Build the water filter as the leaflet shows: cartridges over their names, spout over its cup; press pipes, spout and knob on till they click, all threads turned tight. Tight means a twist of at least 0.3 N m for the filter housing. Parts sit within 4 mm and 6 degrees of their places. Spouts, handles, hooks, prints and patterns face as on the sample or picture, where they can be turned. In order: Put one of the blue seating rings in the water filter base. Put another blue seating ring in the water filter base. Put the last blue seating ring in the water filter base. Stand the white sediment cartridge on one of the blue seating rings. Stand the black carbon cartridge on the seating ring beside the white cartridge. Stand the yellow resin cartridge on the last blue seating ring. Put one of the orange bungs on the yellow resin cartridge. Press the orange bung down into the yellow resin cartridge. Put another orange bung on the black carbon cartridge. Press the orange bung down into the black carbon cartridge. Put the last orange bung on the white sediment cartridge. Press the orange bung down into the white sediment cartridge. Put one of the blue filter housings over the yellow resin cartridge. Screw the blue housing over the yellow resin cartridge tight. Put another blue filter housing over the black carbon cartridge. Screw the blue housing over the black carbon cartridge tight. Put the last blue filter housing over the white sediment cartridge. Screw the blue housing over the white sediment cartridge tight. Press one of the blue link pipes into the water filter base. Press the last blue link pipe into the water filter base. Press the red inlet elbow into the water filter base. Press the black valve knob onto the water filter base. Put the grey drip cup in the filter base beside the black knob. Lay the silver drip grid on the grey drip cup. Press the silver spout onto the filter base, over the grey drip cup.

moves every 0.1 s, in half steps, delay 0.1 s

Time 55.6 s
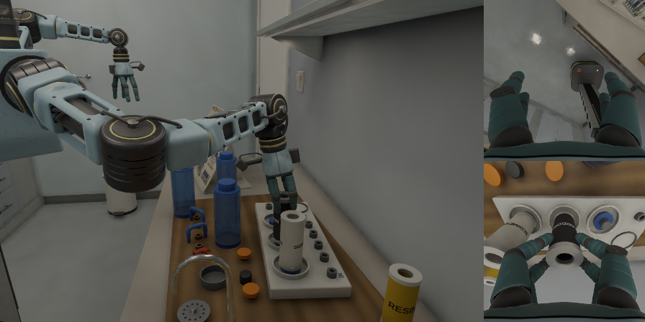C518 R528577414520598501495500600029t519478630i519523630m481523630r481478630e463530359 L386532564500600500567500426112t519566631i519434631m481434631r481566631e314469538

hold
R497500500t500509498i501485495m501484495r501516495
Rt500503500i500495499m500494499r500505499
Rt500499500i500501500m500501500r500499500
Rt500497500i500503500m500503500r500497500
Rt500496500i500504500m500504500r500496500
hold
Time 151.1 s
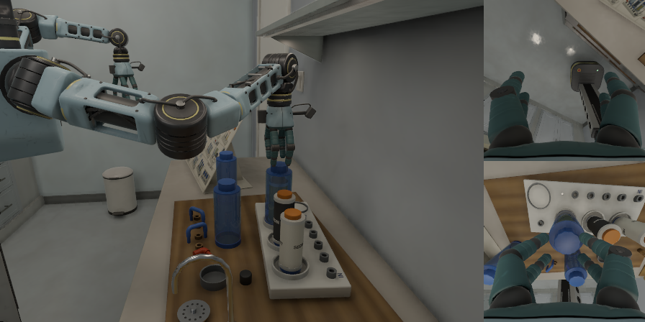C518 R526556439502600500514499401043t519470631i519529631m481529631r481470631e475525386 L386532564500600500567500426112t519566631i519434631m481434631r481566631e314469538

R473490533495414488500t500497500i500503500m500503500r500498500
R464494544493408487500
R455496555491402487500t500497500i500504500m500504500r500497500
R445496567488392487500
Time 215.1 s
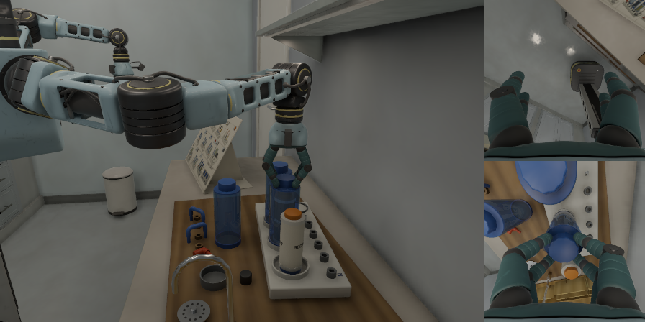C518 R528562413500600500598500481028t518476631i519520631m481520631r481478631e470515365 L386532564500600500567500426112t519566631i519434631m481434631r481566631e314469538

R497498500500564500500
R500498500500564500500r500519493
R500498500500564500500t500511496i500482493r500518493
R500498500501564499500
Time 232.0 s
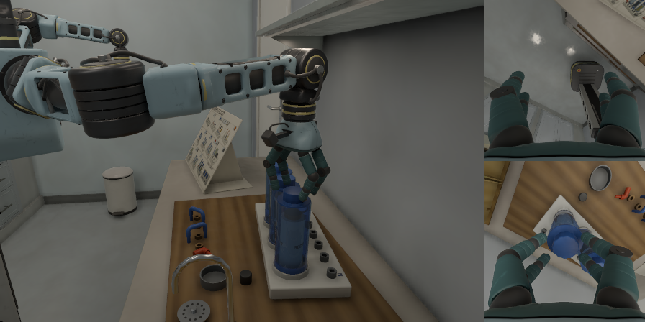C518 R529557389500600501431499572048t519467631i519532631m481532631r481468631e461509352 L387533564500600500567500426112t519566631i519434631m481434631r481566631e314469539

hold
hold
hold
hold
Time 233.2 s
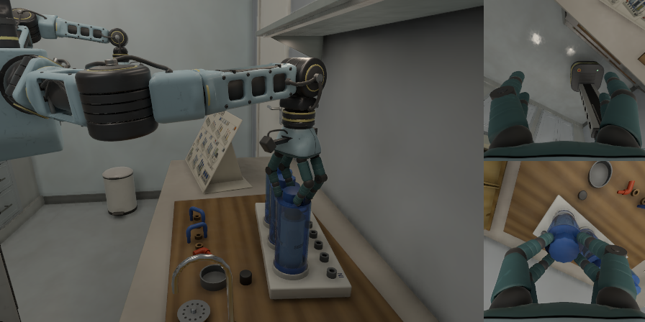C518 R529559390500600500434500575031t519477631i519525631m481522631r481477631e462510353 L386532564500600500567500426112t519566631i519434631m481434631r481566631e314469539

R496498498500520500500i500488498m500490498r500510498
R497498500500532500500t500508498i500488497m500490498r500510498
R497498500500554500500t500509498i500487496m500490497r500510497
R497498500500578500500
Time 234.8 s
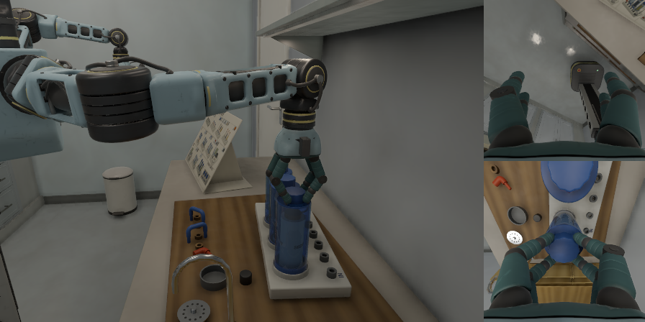C518 R529560389500600500600500501025t519479630i519520631m481518630r481481630e462510353 L386532563500600500567500426112t519566631i519434631m481434631r481566631e314469539

R498498504501654499500
R498498504500654500500
R500498503500654500500
R500498503500654500500
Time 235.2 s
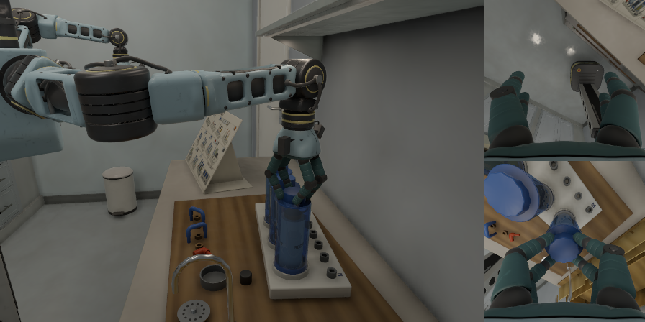C518 R529560389500600500567500426025t519479630i519520631m481518630r481481630e462510353 L386532563500600500567500426112t519566631i519434631m481434631r481566631e314469539

R500498503500654500500
R500498503500654497500
R501498501500654497500
R501498501499646499500t500509498i500486496m500489496r500512496
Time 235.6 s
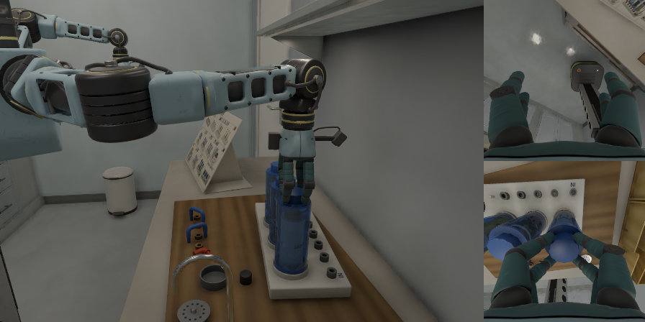C518 R529560390500600500490500401025t519479630i519520631m481518630r481481630e462510353 L386532564500600500567500426112t519566631i519434631m481434631r481566631e314469539

R501498501500602500500t500503499i500495499m500496499r500504499
R501498501500548500500t500499500i500501500m500501500r500499500
R501498499501488499500t500496500i500502499m500503500r500496500
R499500499501444499500t500495500i500503499m500503499r500495500
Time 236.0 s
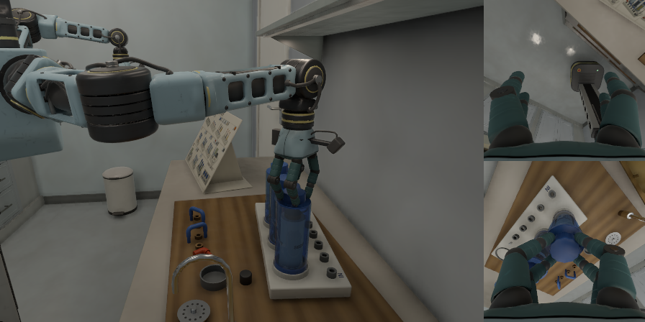C518 R529560390500600500433500426027t519479630i519522631m481520630r481481630e462510353 L386532564500600500567500426112t519566631i519434631m481434631r481566631e314469539

R499500499500406500500m500502500
R499500499500376500500t500499500m500502500
R499498499500360500500i500501500
R499498499500352500500
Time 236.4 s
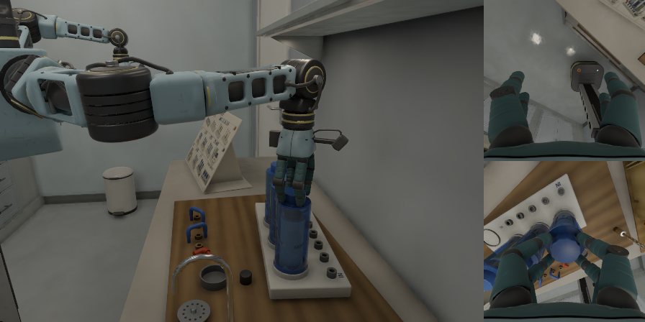C518 R529560390500600500468500405035t519474630i519525630m481523630r481477630e462510353 L386532564500600500567500426112t519566631i519434631m481434631r481566631e314469539

R499498499500350500500
R499498499500348500500
R497498500500348500500
R497498500500348500500
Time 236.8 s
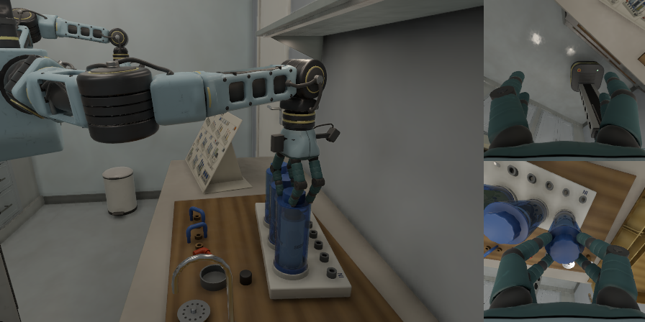C518 R529560390500600500547500412034t519475630i519525630m481524630r481476630e462510353 L386532564500600500567500426112t519566631i519434631m481434631r481566631e314469539

R497498500500348500500
R497498500500350500500m500499500
R497498500500350500500
R497500500500348500500
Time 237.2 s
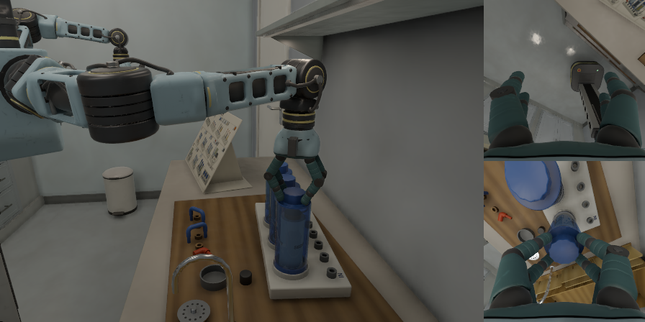C518 R529560390500600500597500475034t519475630i519525630m481524630r481476630e462510353 L386532564500600500567500426112t519566631i519434631m481434631r481566631e314469538

R499500499500348500500
R499500499500348500500
R499498499500348500500
R497498500500348500500
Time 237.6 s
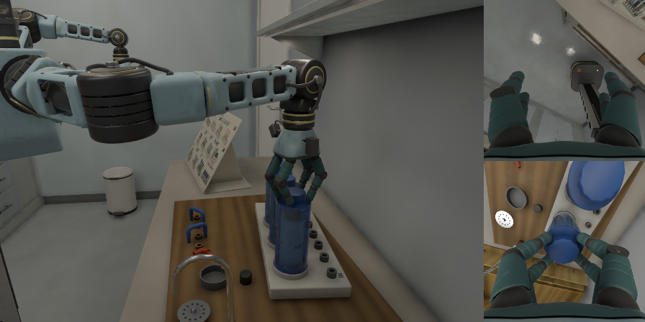C518 R529560390500600500584500555034t519475630i519525630m481523630r481476630e462510353 L386532564500600500567500426112t519566631i519434631m481434631r481566631e314469539

R497498500500348500500
R496498498500350500500t500499500i500501500m500503500r500499500
R496498498500350500500t500498501m500504501r500498501
R496498498500350500500i500502501
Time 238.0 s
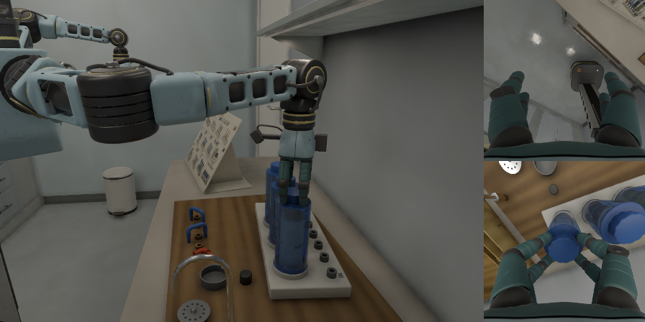C518 R529560390500600500516500599034t519475630i519526630m481523630r481476630e462510353 L386532564500600500567500426112t519566631i519434631m481434631r481566631e314469539

R497498500500348500500r500498501
R497498500499348499500
R497500500499348499500t499499500r500499500
R497498500499348499500
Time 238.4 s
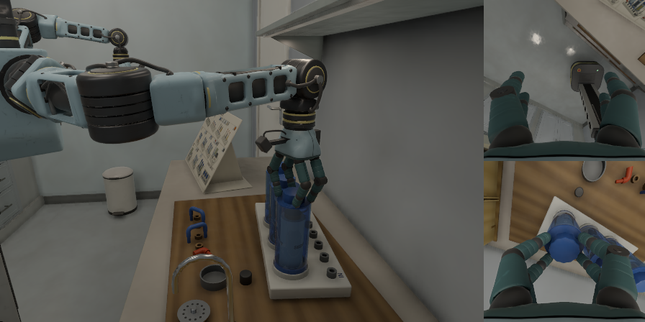C518 R529560390500600500438500579038t519473631i519527631m481526631r481474631e462510353 L386532564500600500567500426112t519566631i519434631m481434631r481566631e314469539

R497498500500348500500
R497498500500356500500
R497498500500394500500
hold
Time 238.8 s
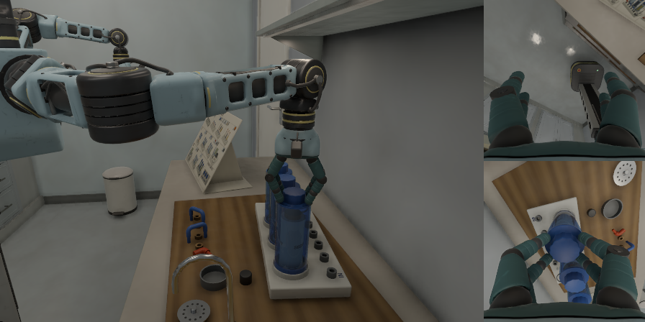C518 R529560390500600500400500508039t518472631i519528631m481527631r481473631e462511353 L386532564500600500567500426112t519566631i519434631m481434631r481566631e314469539

hold
hold
Rm500501500
hold
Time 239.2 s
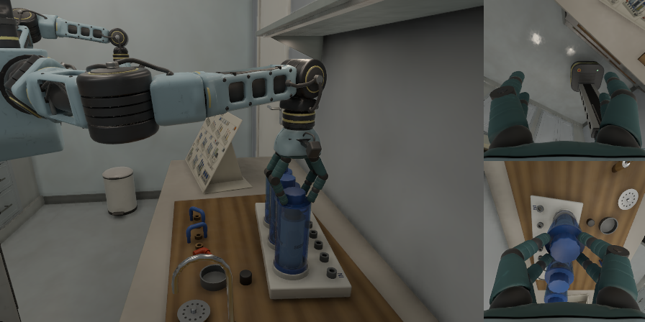C518 R529560390500600500402500482039t518472631i519528631m481527631r481473631e462511353 L386532564500600500567500426112t519566631i519434631m481434631r481566631e314469538

R497500500500502500500t500505500i500494500m500495500r500505500
R496500498500506500500
R496500498500514500500t500505500
R499500499500522500500t500505500i500494500m500495500r500505500
R499500499500542500500t500505500i500494500m500495500r500504500
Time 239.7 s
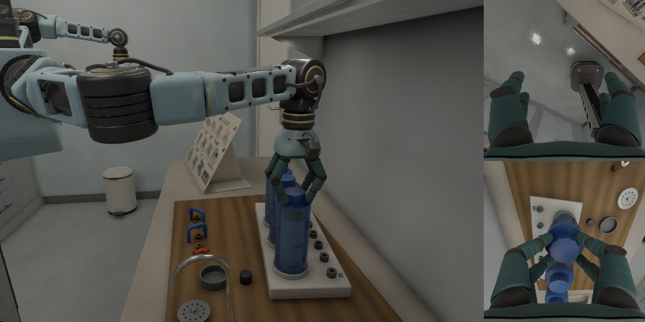C518 R529560390500600500401500484031t518477631i519524631m481523631r481477631e462510353 L386532564500600500567500426112t519566631i519434631m481434631r481566631e314469539

R497500500500564500500t500501500i500498500m500498500r500501500
R497500500501594499500t500505498i500490497m500491497r500507498
R497500500501622499500t500510496i500483494m500483494r500515495
R499500499500642500500t500514495i500480492m500480492r500519493
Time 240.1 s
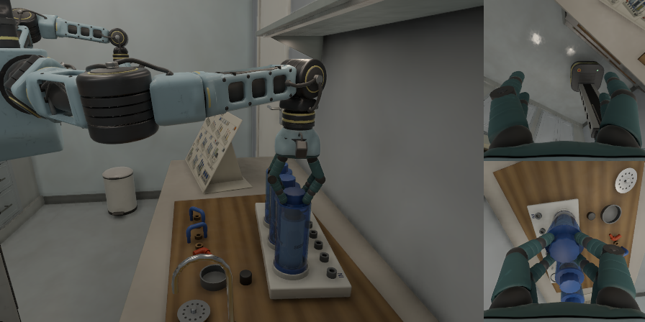C518 R529560390500600500401500514027t518478631i519522632m481521631r481479631e462511353 L386532564500600500567500426112t519566631i519434631m481434631r481566631e314469539

R499500499500654500500
R497500500500658500500t500512496
R497498500500660500500
R497498500500660500500
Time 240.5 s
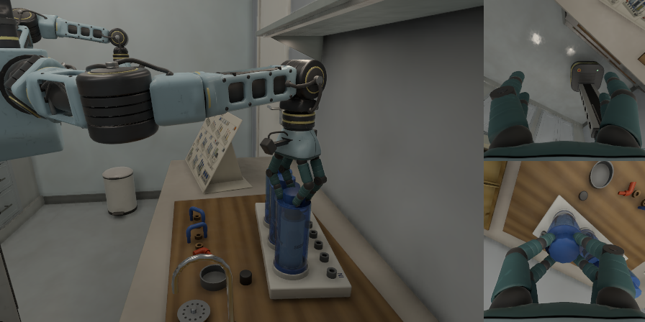C518 R529560390500600500441500581024t518480631i519520631m481519631r481481631e462511353 L386532564500600500567500426112t519566631i519434631m481434631r481566631e314469538

R497498500500662500500
R497498500500662500500
R497498500500660500500
R497498500500660500500
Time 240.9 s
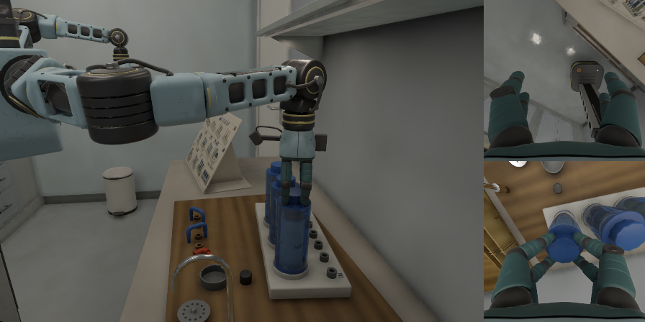C518 R529560390500600500525500597024t518480631i519520631m481519631r481481631e462511353 L386532564500600500567500426112t519566631i519434631m481434631r481566631e314469538

R497498500500660500500
R497498500501660499500
R497498500501660499500
R497498500501660499500
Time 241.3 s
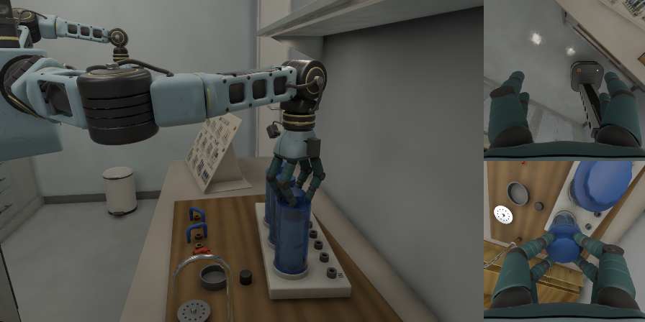C518 R529560389500600500591500542024t518479631i519520631m481519631r481481631e462511353 L386532564500600500567500426112t519566631i519434631m481434631r481566631e314469539

R499498501500660500500
R499498501500660500500
R499498501500662500500
R499498501500662500500
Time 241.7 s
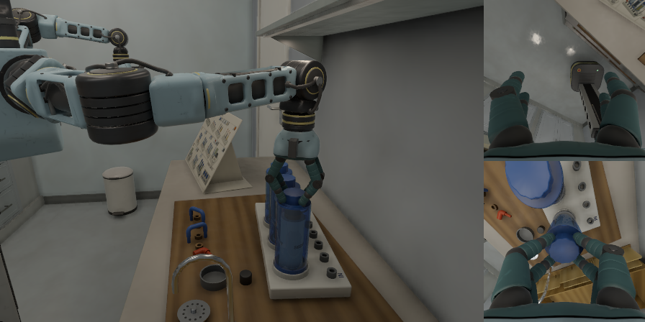C518 R529560389500600500591500458024t518480631i519520631m481519631r481481631e462511353 L386532564500600500567500426112t519566631i519434631m481434631r481566631e314469539

R499498501500662500500
R499498501500660500500
R499498501499660499500
R499498501499660499500
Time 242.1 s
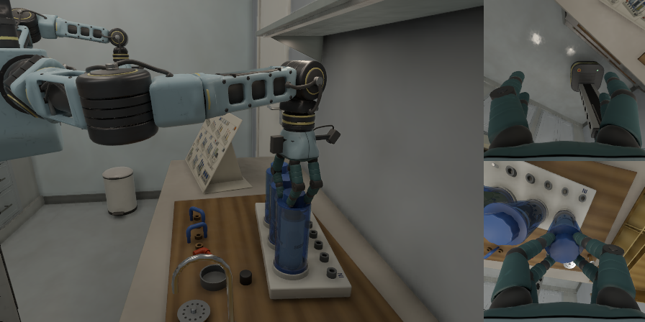C518 R529561389500600500525500403024t518480631i519520631m481519631r481481631e462511353 L386532564500600500567500426112t519566631i519434631m481434631r481566631e314469539

R499498501499660499500
R500498500501630499500t500506498i500491497m500491497r500509497
Rt500499500i500499500m500499500r500499500
R499498499500518500500t500498500i500502500m500502500r500498500
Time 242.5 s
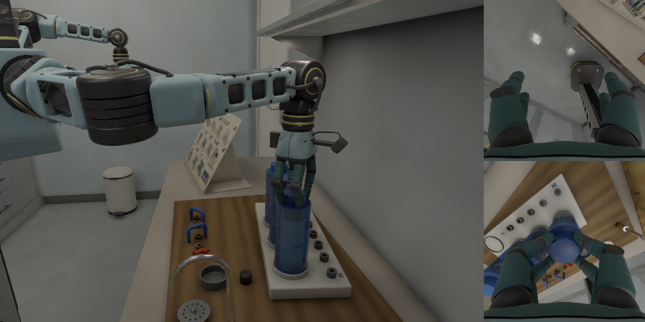C518 R529561390500600500443500418024t518480631i519520631m481520631r481481630e462511353 L386532564500600500567500426112t519566631i519434631m481434631r481566631e314469539

R499498499500466500500t500496500i500504500m500503500r500496500
R497500500500424500500t500494500i500505500m500506500r500494500
R499500499500390500500i500505500m500506500r500493500
R497500500499366499500m500506500r500495500
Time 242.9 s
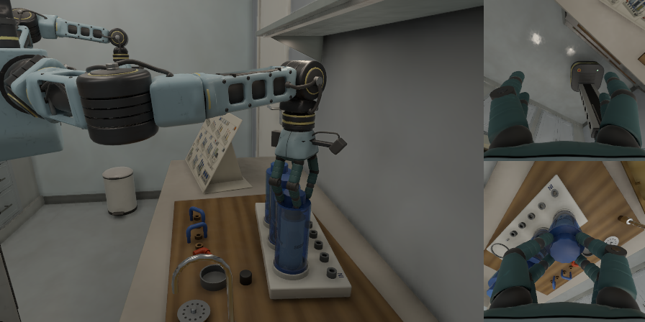C518 R529561390500600500446500416033t519476631i519525631m481523631r481477631e462511353 L386532564500600500567500426112t519566631i519434631m481434631r481566631e314469539

R497498500499354499500m500502500r500498500
R497498500500350500500
R499498499500350500500
R497498500500350500500
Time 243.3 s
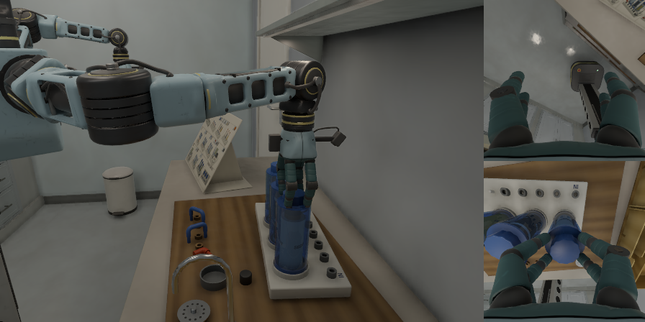C518 R529561390500600499518499402039t519472631i519528631m481528631r481473631e462511353 L386532564500600500567500426112t519566631i519434631m481434631r481566631e314469539

R496498498500348500500i500499500
R496498498500348500500
R496498498500348500500
R497498500500348500500
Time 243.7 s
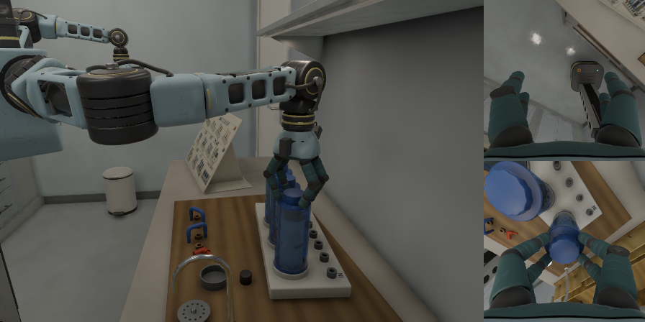C518 R529561390500600500585500447039t519472631i519527631m481528631r481473631e462511353 L386532564500600500567500426112t519566631i519434631m481434631r481566631e314469539

R497500500500350500500
R497500500500350500500
R497500500500350500500
R497498500500348500500
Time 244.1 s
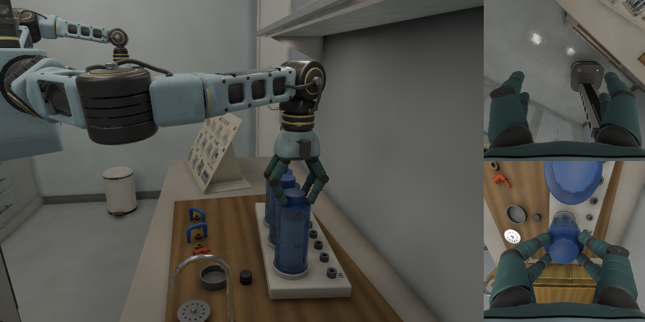C518 R529561390500600500597500526038t519472631i519527631m481528631r481473631e462511353 L386532564500600500567500426112t519566631i519434631m481434631r481566631e314469539

R497498500500348500500
R497498500500348500500
R499498499499348499500
R497498500499348499500
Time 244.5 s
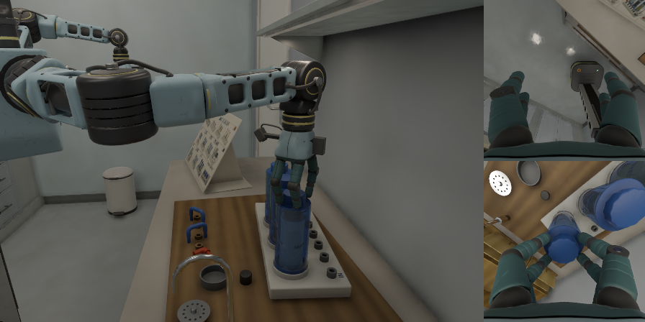C518 R529561390500600500546500589038t519472631i519527631m481528631r481473631e462511353 L386532564500600500567500426112t519566631i519434631m481434631r481566631e314469539

R496498498499348499500
R496498498500348500500
R496498498500350500500
R497498500500350500500
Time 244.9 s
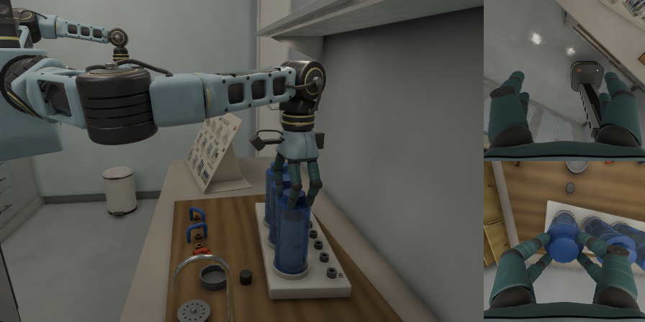C518 R529561390500600500465500594038t519472631i519527631m481528631r481473631e462511353 L386532564500600500567500426112t519566631i519434631m481434631r481566631e314469539

R497498500499350499500
R497498500499348499500
R497498500499348499500
R497498500500372500500
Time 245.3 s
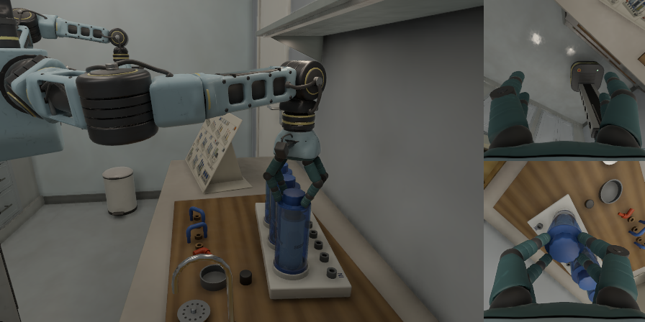C518 R529561390500600500407500538038t519472631i519527631m481528631r481473631e462511353 L386532564500600500567500426112t519566631i519434631m481434631r481566631e314469539

R497500500500418500500
R497500500500460500500
hold
hold
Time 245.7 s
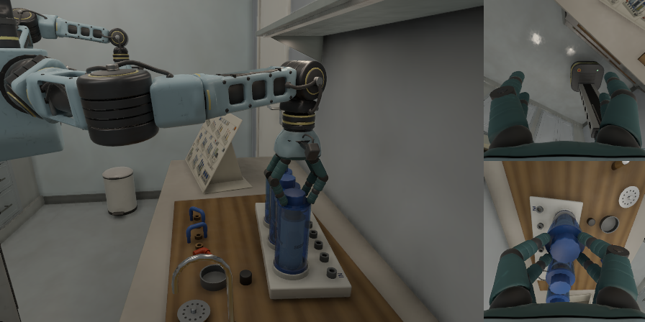C518 R529561390500600500401500483038t519472631i519527631m481528631r481473631e462511353 L386532564500600500567500426112t519566631i519434631m481434631r481566631e314469539

hold
R497498497500504500500t500505500i500495500m500495500r500505500
R497498497500510500500t500510500r500510500
R496498498500518500500t500506500i500495500m500495500r500504500
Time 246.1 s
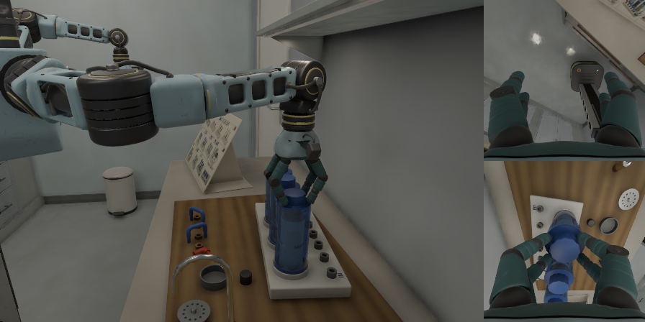C518 R529561390500600500402500483035t519475631i519526631m481526631r481474631e462511353 L386532564500600500567500426112t519566631i519434631m481434631r481566631e314469539

R497500500500530500500t500504500i500495500m500495500r500504500
R497500500500552500500t500499500i500498500m500495500r500503500
R497500500500578500500i500499500m500499500r500501500
R497500500500610500500t500505499i500492498m500493498r500507498
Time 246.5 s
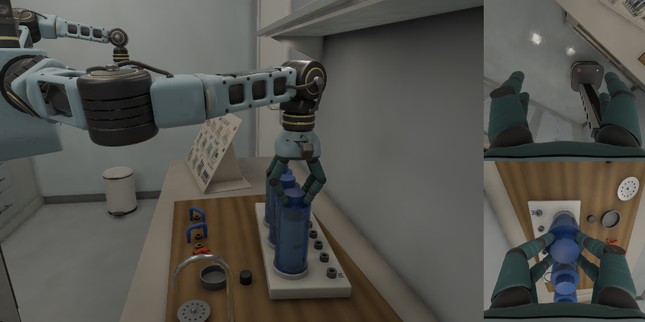C518 R529561390500600500400500502028t519478631i519522631m481522631r481479631e462511353 L386532564500600500567500426112t519566631i519434631m481434631r481566631e314469539

R497500500500634500500t500511497i500486496m500487496r500513496
R497500500500650500500t500514496i500480493m500481493r500519493
R497500500500656500500t500513495i500481493
R497500500500660500500
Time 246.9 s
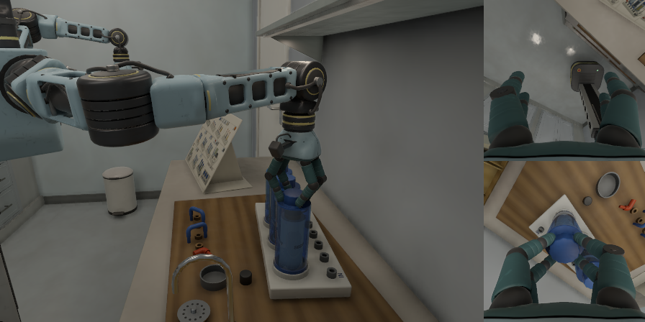C518 R529561390500600500426500567024t519480631i519520631m481520631r481481631e462511353 L386532564500600500567500426112t519566631i519434631m481434631r481566631e314469539

R497498500500660500500
R497498500500660500500
R497498500499660499500
R497498500499660499500
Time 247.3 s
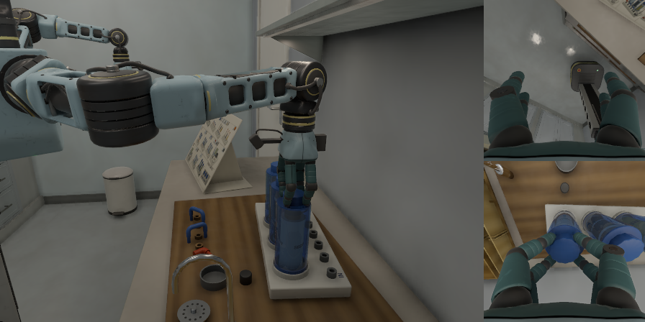C518 R529561389500600500503500600023t519481630i519520631m481520631r481481630e462512353 L386532564500600500567500426112t519566631i519434631m481434631r481566631e314469539

R497498500500660500500
R497498500501660499500
R499498501501662499500
R499498501500662500500
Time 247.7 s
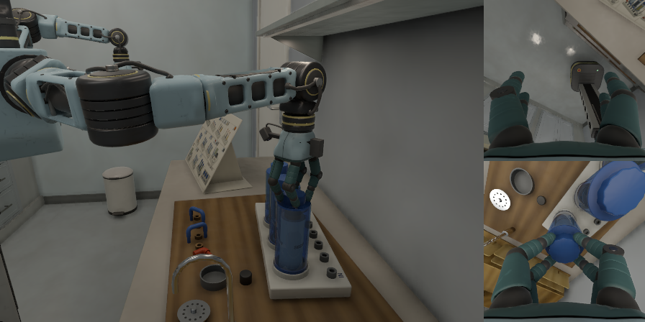C518 R529561389500600500579500561023t519481630i519520631m481520631r481481630e462511353 L386532564500600500567500426112t519566631i519434631m481434631r481566631e314469539

R499498501500662500500
R499498501500660500500
R499498501500660500500
R499498501501660499500
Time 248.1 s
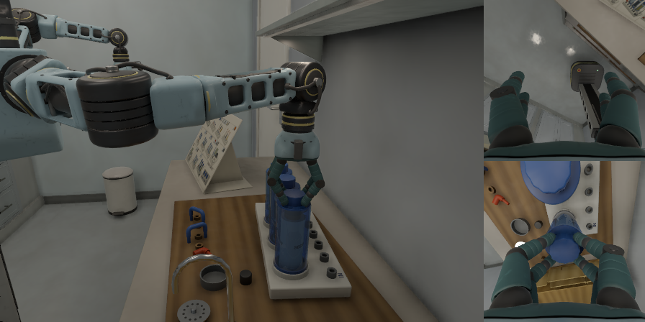C518 R529561389500600500598500478023t519481630i519520631m481519631r481481631e462512353 L386532564500600500567500426112t519566631i519434631m481434631r481566631e314469539

R499498501501660499500
R499498501501660499500
R499498501500660500500
R500498500500660500500
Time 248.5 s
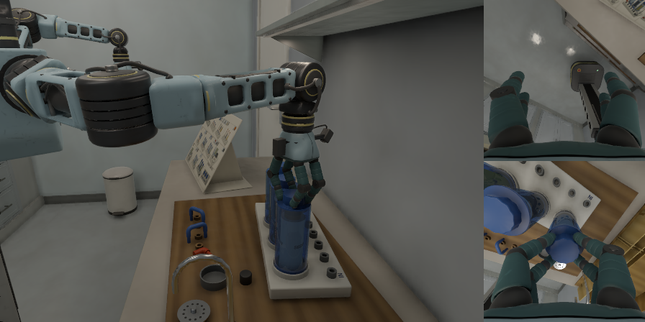C518 R529561390500600500546500411023t519481630i519520631m481520631r481481630e462511353 L386532564500600500567500426112t519566631i519434631m481434631r481566631e314469539

R500498500500662500500
R499498499500662500500
R499498499500652500500t500508497i500486495m500487495r500513495
R497498500501606499500t500503500i500495499m500496499r500505499
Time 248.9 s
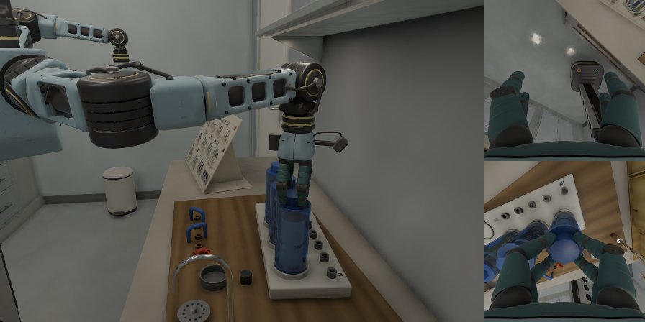C518 R529561390500600500460500408023t519481630i519520631m481520631r481481630e462512353 L386532564500600500567500426112t519566631i519434631m481434631r481566631e314469539

R497498500501550499500t500499500i500501500m500501500r500499500
R497498500499488499500t500497500i500503500m500503500r500497500
R499498499500444500500t500495500i500505500m500505500r500495500
R497498500500406500500t500493500i500506500m500506500r500493500
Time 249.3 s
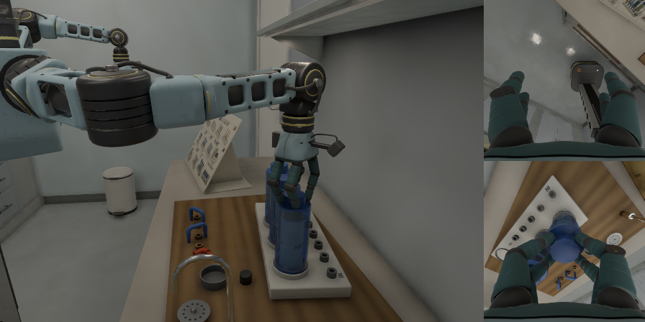C518 R529561390500600500437500422028t519478630i519523631m481522631r481479631e462511353 L386532564500600500567500426112t519566631i519434631m481434631r481566631e314469539

R499498499500378500500i500505500m500506500r500493500
R497500500500360500500t499497500i500502500m500503500r500496500
R497500500500352500500
R496498498500350500500
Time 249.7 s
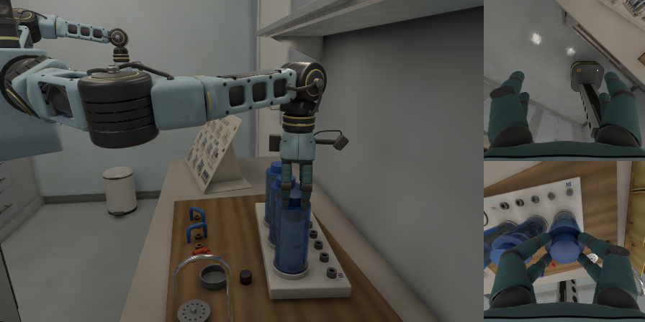C518 R529561390500600500497500400039t519472631i519528631m481528631r481473631e462512353 L386532564500600500567500426112t519566631i519434631m481434631r481566631e314469539

R496498498500348500500
R496498498500348500500
R497498500500348500500
R497498500500348500500
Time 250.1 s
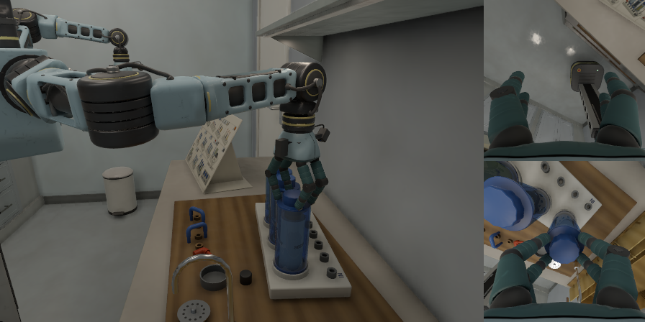C518 R529561390500600500572500430039t518472631i519528631m481528631r481473631e462512353 L386532564500600500567500426112t519566631i519434631m481434631r481566631e314469539

R497500500500350500500
R497500500500350500500
R496500498500348500500
R496498498500348500500
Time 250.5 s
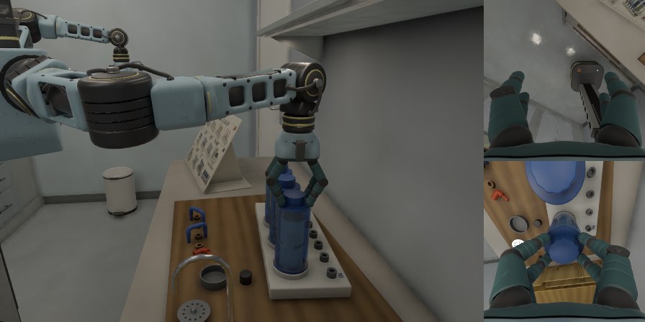C518 R529561390500600500600500506039t518472631i519528631m481528631r481473631e462512353 L386532564500600500567500426112t519566631i519434631m481434631r481566631e314469539

R496498498500348500500
R497498500500348500500
R497498500500348500500
R497498500500350500500
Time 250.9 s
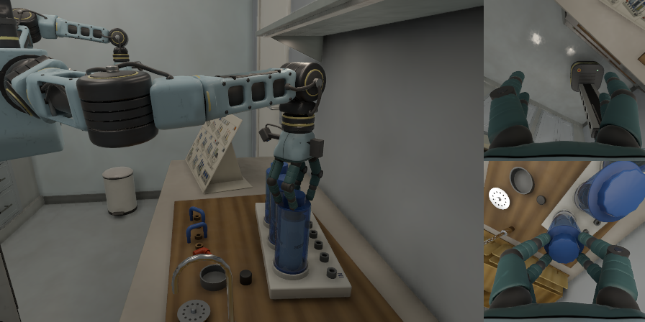C518 R529561390500600500563500578039t518472631i519528631m481528631r481473631e462512353 L386532564500600500567500426112t519566631i519434631m481434631r481566631e314469539

R497498500500350500500
R496498498500350500500
R496498498500348500500
R496498498499348499500
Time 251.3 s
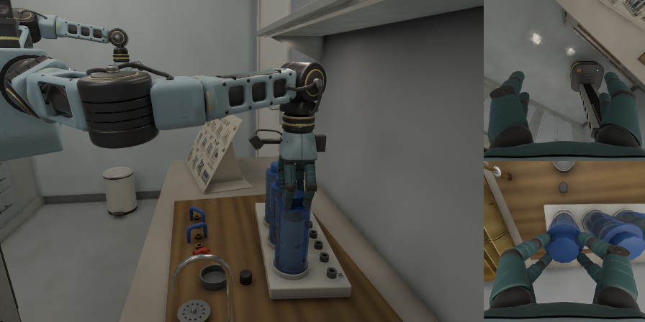C518 R529561390500600500486500599039t518472631i519528631m481528631r481473631e462512353 L386532564500600500567500426112t519566631i519434631m481434631r481566631e314469539

R497498500499348499500
R497498500499348499500
R497498500500348500500
R497498500500348500500
